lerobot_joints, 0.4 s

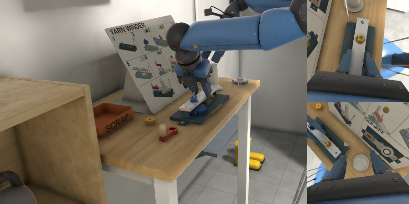R joints 2 -1 100 28 -79 123, 502 -127 122, 33 45 -83, 81 -59 1, 62. L joints -5 4 82 34 -84 92, 455 60 57, 0 -55 -83, -100 0 0, 33. Torso joints 817. Base. Camera 79 903 357, 52 -79 -33, -85 -53 -8
{"right_j1.pos": 2.0, "right_j2.pos": -1.5, "right_j3.pos": 99.9, "right_j4.pos": 28.2, "right_j5.pos": -78.8, "right_j6.pos": 123.1, "right_grip.pos": 66, "left_j1.pos": -4.8, "left_j2.pos": 4.0, "left_j3.pos": 82.0, "left_j4.pos": 33.7, "left_j5.pos": -84.1, "left_j6.pos": 91.7, "left_grip.pos": 35, "t1.pos": 816.9, "forward.pos": 0.0, "left.pos": 0.0, "turn_left.pos": 0.0}

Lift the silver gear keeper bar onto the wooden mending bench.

{"right_j1.pos": 5.1, "right_j2.pos": -6.8, "right_j3.pos": 105.0, "right_j4.pos": 26.1, "right_j5.pos": -76.3, "right_j6.pos": 129.0, "right_grip.pos": 52, "left_j1.pos": -4.8, "left_j2.pos": 3.4, "left_j3.pos": 87.0, "left_j4.pos": 33.6, "left_j5.pos": -87.7, "left_j6.pos": 94.1, "left_grip.pos": 0, "t1.pos": 817.0, "forward.pos": 0.0, "left.pos": -0.1, "turn_left.pos": 0.0}
